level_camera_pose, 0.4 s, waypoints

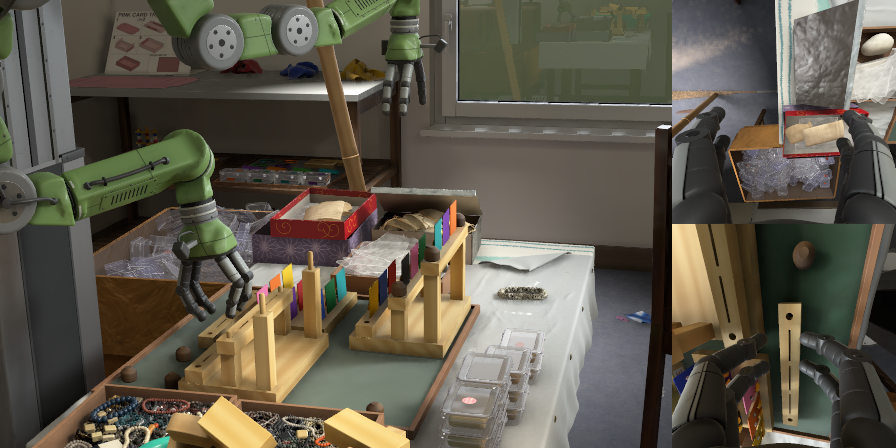R -207 565 1517, 16 98 -7, -94 17 31, 35, tips 18 -26 146, 18 26 146, -18 26 146, -18 -25 146. L 137 327 2090, 0 100 0, -35 0 -94, 126, tips 18 74 147, 18 -74 147, -18 -74 147, -18 74 147. Base. Camera 621, -1 27 96, 100 3 0
R448641629516598493406517531035t500500500i500500500m500500500r500500500 L534582772500600500465500406126t500500500i500500500m500500500r500500500 B500500500

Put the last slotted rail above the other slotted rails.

R448645630517598495407518531035m500499500r500501500
